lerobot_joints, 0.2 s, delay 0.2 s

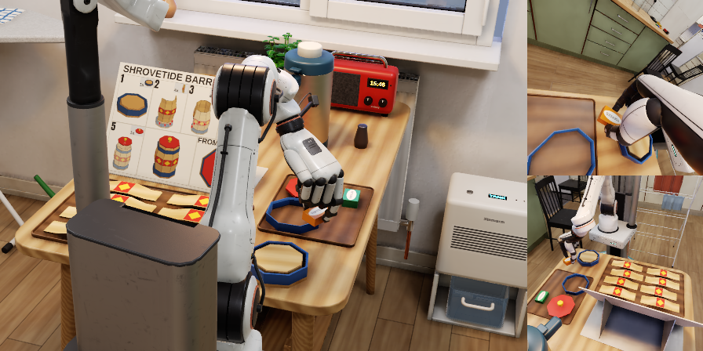R joints -15 24 92 -61 104 103, 590 28 850, 5 3 -100, -37 -93 -4, 19, tips 22 40 176, 22 96 178, 9 64 89, -14 60 80, -31 60 73. Torso joints 361. Base. Camera -910 -501 1772, 81 36 -47, 42 -91 4
{"j1.pos": -15.5, "j2.pos": 24.1, "j3.pos": 91.5, "j4.pos": -60.6, "j5.pos": 104.2, "j6.pos": 102.6, "grip.pos": 14, "thumb_x.pos": 21.5, "thumb_y.pos": 40.1, "thumb_z.pos": 176.0, "index_x.pos": 21.5, "index_y.pos": 96.3, "index_z.pos": 177.7, "middle_x.pos": 9.1, "middle_y.pos": 63.9, "middle_z.pos": 89.2, "ring_x.pos": -13.9, "ring_y.pos": 60.0, "ring_z.pos": 80.1, "little_x.pos": -31.1, "little_y.pos": 59.6, "little_z.pos": 72.6, "t1.pos": 361.0, "forward.pos": 0.0, "left.pos": 0.0, "turn_left.pos": 0.0}

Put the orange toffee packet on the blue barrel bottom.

{"j1.pos": -17.1, "j2.pos": 19.5, "j3.pos": 98.4, "j4.pos": -54.6, "j5.pos": 116.0, "j6.pos": 116.5, "grip.pos": 3, "thumb_x.pos": 22.3, "thumb_y.pos": 50.3, "thumb_z.pos": 173.8, "index_x.pos": 23.1, "index_y.pos": 86.0, "index_z.pos": 175.4, "middle_x.pos": 9.2, "middle_y.pos": 63.9, "middle_z.pos": 89.1, "ring_x.pos": -15.0, "ring_y.pos": 61.6, "ring_z.pos": 79.1, "little_x.pos": -30.4, "little_y.pos": 59.1, "little_z.pos": 72.8, "t1.pos": 361.0, "forward.pos": 0.0, "left.pos": 0.0, "turn_left.pos": 0.0}
